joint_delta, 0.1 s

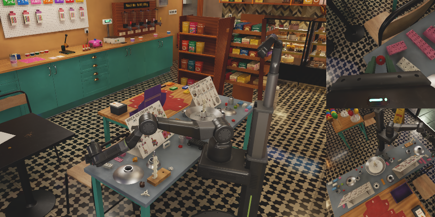R joints -24 88 31 -44 59 -83, 845 156 44, 39 -48 -79, -77 -64 1, 27. Torso joints 531. Base. Camera -21 1440 1093, 27 -87 -41, -96 -29 0

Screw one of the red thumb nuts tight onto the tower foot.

R502407645478472553473 B500500500
